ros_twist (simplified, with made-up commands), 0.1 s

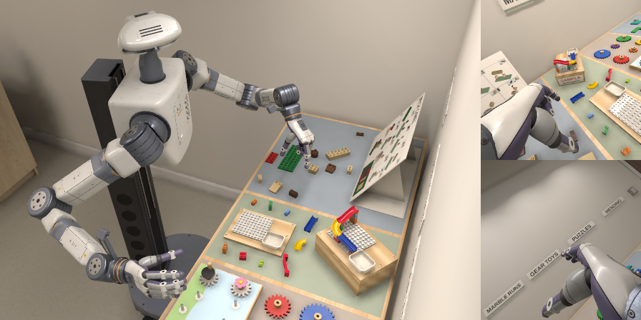R 253 -556 328, 93 35 9, 30 -87 39, 96, tips 15 -12 123, 21 106 124, 4 106 125, -13 107 122, -28 104 102. L 500 27 186, -18 -27 -94, -84 55 0, 62, tips 15 7 124, 15 -96 125, 6 -43 75, -10 -40 66, -21 -39 61. Base. Camera 529 -1186 1206, -14 75 -64, 99 15 -4

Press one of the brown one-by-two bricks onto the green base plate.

right_twist: {linear: {x: 0.000, y: 0.000, z: 0.000}, angular: {x: 0.00, y: 0.00, z: 0.00}}
right_gripper: {position: 0.096}
right_thumb: {thumb_x: 0.000, thumb_y: 0.000, thumb_z: 0.000}
right_index: {index_x: 0.000, index_y: 0.000, index_z: 0.000}
right_middle: {middle_x: 0.000, middle_y: 0.000, middle_z: 0.000}
right_ring: {ring_x: 0.000, ring_y: 0.000, ring_z: 0.000}
right_little: {little_x: 0.000, little_y: 0.000, little_z: 0.000}
left_twist: {linear: {x: 0.003, y: 0.020, z: -0.185}, angular: {x: 0.00, y: 0.00, z: 0.04}}
left_gripper: {position: 0.045}
left_thumb: {thumb_x: 0.001, thumb_y: -0.041, thumb_z: 0.002}
left_index: {index_x: 0.001, index_y: 0.045, index_z: 0.002}
left_middle: {middle_x: 0.000, middle_y: 0.000, middle_z: 0.000}
left_ring: {ring_x: 0.000, ring_y: 0.000, ring_z: 0.000}
left_little: {little_x: 0.000, little_y: 0.000, little_z: 0.000}
cmd_vel: {linear: {x: 0.000, y: 0.000}, angular: {z: 0.00}}
